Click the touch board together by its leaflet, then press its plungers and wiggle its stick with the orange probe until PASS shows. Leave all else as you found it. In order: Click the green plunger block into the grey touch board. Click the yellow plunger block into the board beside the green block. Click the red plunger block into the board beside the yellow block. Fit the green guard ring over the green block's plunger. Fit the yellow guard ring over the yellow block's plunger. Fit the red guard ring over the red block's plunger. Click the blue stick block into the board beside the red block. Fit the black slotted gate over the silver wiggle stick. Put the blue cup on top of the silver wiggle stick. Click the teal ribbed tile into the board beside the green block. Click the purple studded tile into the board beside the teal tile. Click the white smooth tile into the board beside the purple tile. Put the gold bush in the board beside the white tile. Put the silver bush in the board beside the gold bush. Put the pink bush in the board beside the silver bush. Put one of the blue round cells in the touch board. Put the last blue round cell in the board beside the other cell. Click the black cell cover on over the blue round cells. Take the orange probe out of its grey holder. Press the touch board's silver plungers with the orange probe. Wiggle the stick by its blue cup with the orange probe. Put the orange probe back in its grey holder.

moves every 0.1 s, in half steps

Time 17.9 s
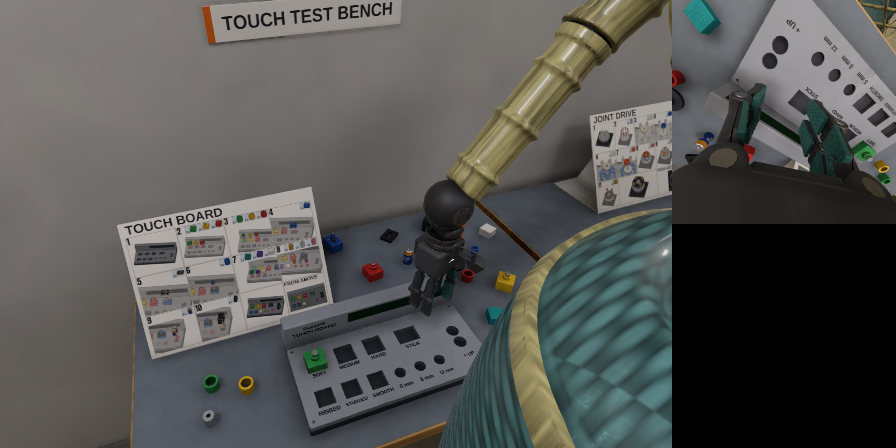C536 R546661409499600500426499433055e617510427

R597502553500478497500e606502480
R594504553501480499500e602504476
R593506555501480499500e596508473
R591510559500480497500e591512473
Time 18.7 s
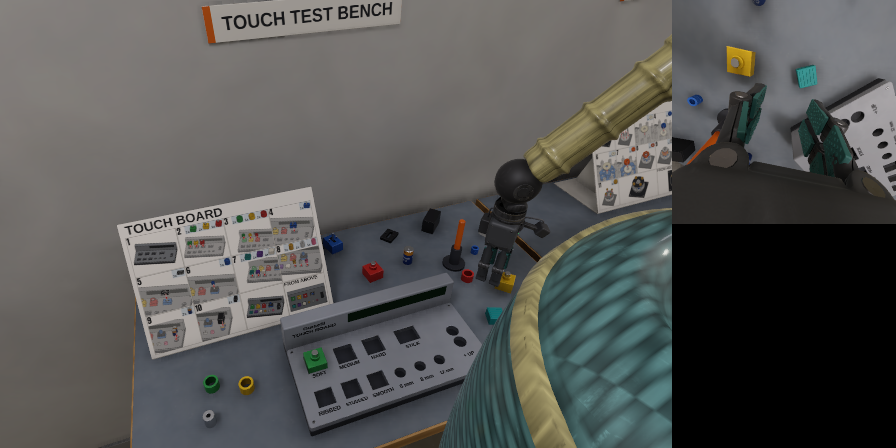C536 R585666433499600500448499414055e660516416

R581526566500486497500e554526484
R571530562500490497500e541530491
R556530554501492499500e530528496
R538528539e514522503
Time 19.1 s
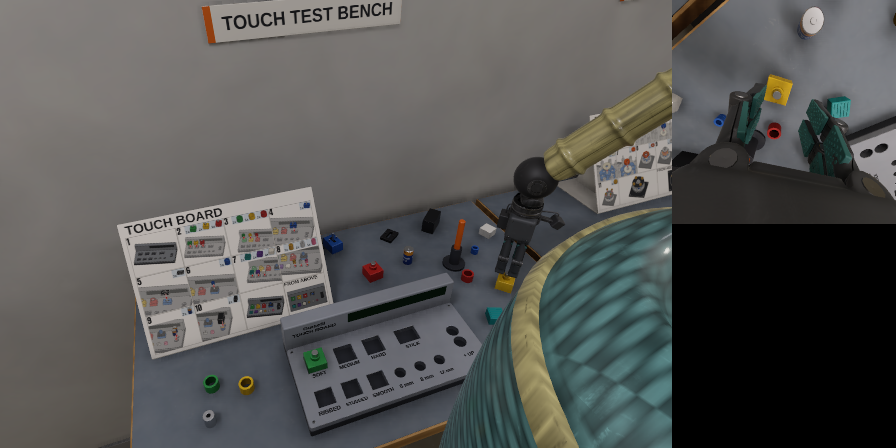C536 R599672446499600500455499411055e670522413

R522524523e501516507
R510516510e494510508
R503508503e497504506
Re497500503
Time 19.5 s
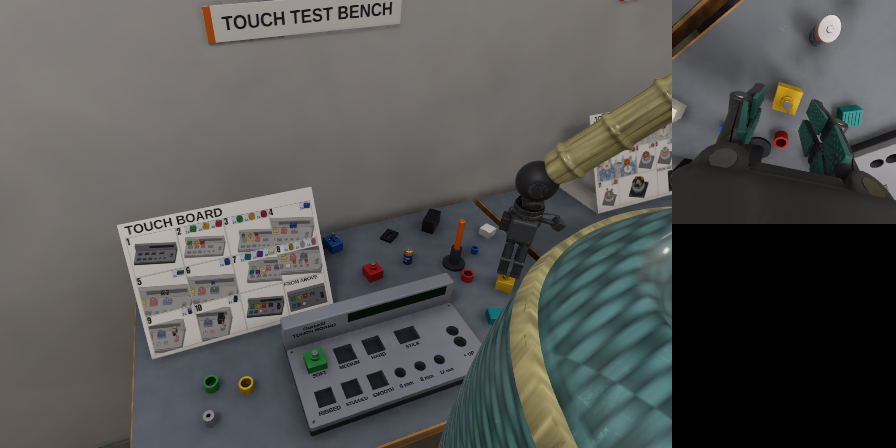C536 R601675448499600500455500411055e671525415

R499500499
hold
hold
hold
hold
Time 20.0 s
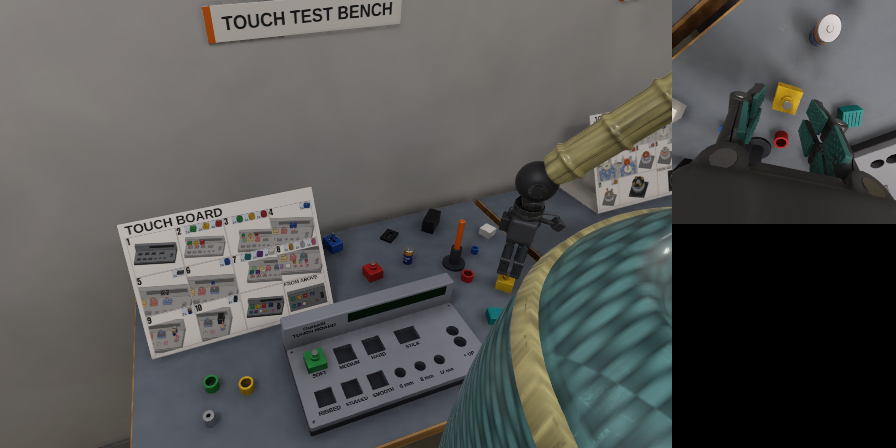C536 R601675448499600500455500411055e670525415

R496512496
R492528491
R493540493e483524522
R497544497e486528522
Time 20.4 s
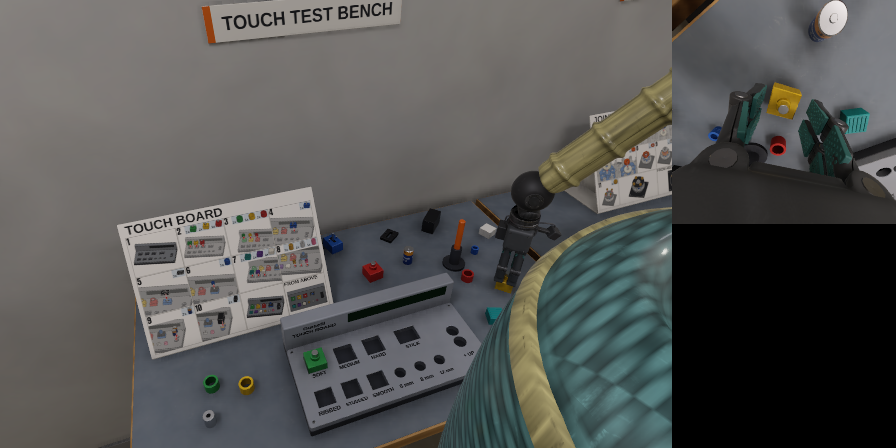C536 R600682447500600500455500411055e667527418

R500540500e488526520
R500528500e491520514
R499514499e499514507
hold
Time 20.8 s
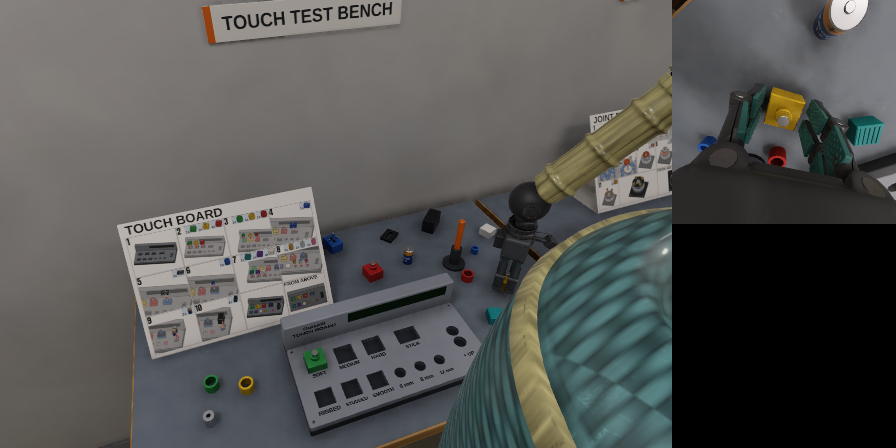C536 R600687446500600500455500411055e666532421

hold
hold
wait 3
R497498500
hold
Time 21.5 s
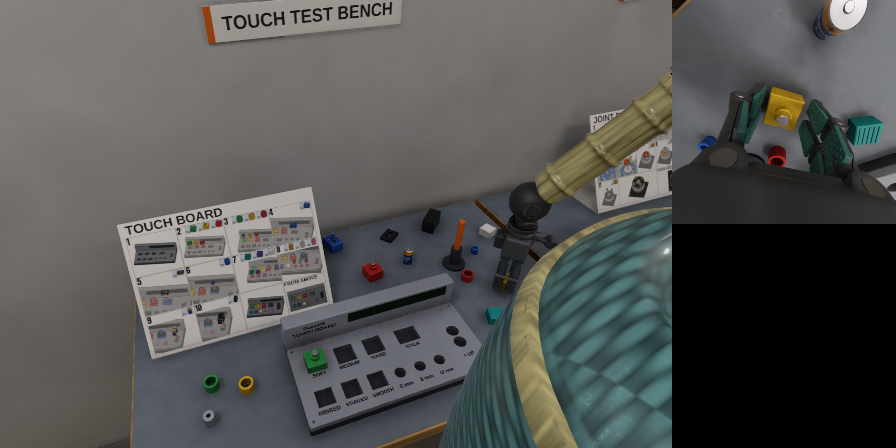C536 R600687446499600500455500411055e666532421

hold
hold
R501498499500500500460
R500498500500500500460
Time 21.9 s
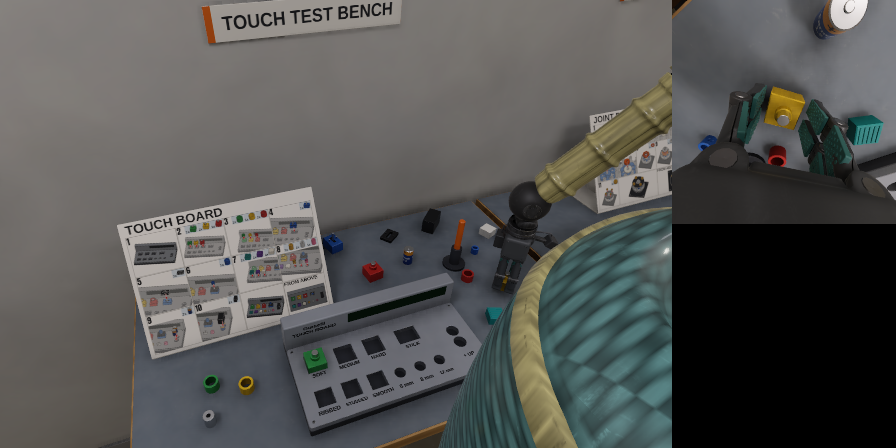C536 R600687447499600500455500411050e666532421

R499500499500500500460
R499500499500500500460
hold
hold
R496486496
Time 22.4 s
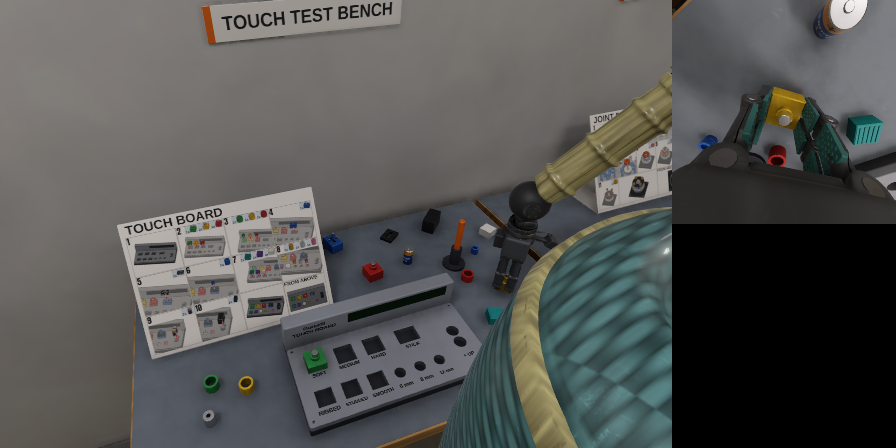C536 R600687447499600500455500411039e666532421

R492460491
R478440477501504499500e503458477
R459432456501510499500e490454482
R444436443499514499500e476454490
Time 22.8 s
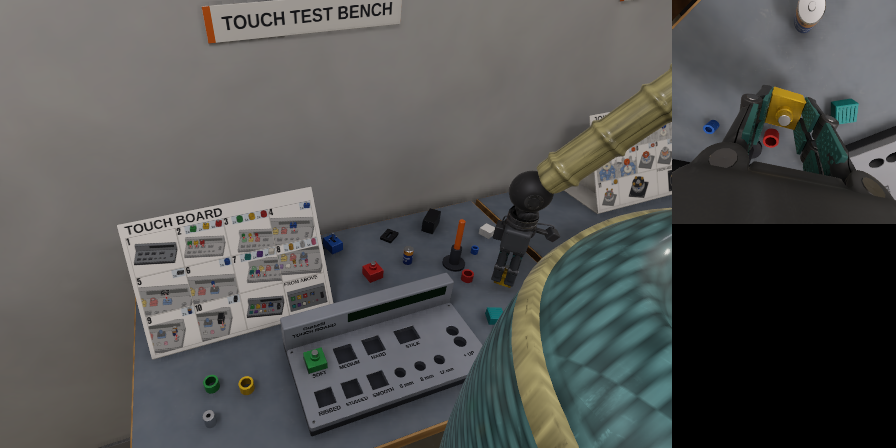C536 R596676441499600501452500412039e666524417

R433444440499516499500e466456497
R427452440500518500500e456462504
R423456438499518501500e449466508
R420462438499520501500e440470513
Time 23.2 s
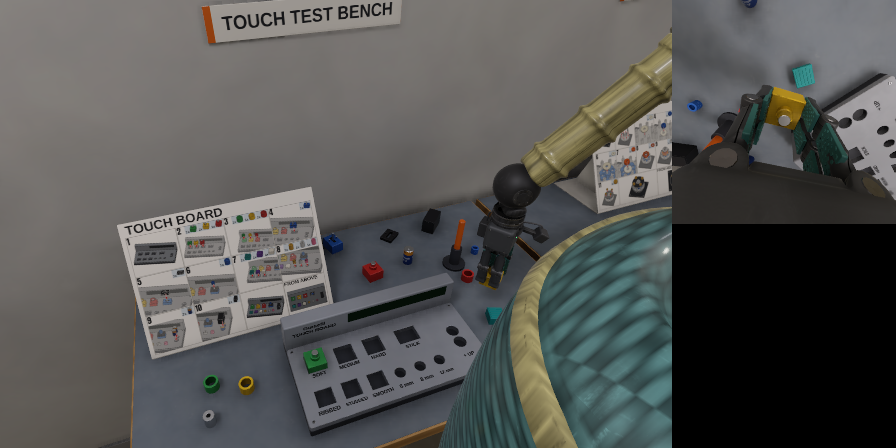C536 R580665428500600501441500419039e656515418

R417468441499522501500e433476518
R413474442499522501500e423478522
R410480442499522501500e413482523
R407484445500522503500e406488522
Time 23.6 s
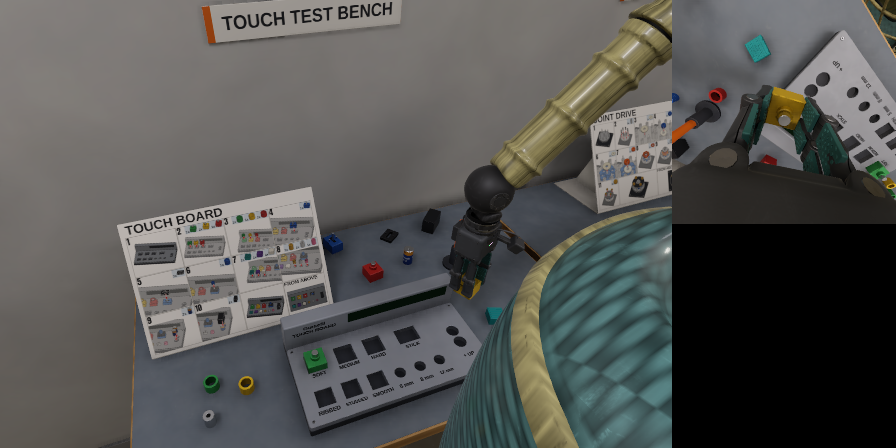C536 R562659416500600500428501430039e638509422

R406490447500522503500e401490522
R403496449499522501500e391496523
R402502454499522501500e388502520
R399508456500522503500e387508519
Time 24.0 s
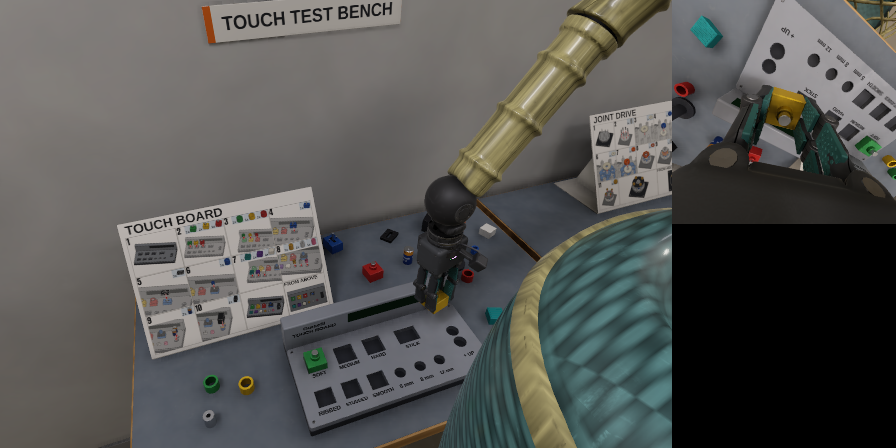C536 R542658405501600500418501443039e615507426

R399514459500522503500e384514516
R399520462500522503500e382520511
R400526466500520503500e388526509
R401534471497518503500
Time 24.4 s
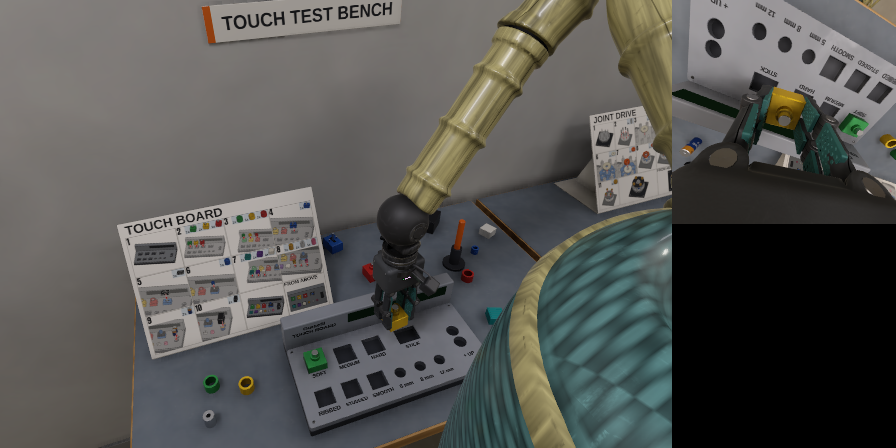C536 R521662397501600501410501457039e589511429

R404540473497516503500
R411544478500514503500e402542503
R425546484501510501500e417546503
R446544491
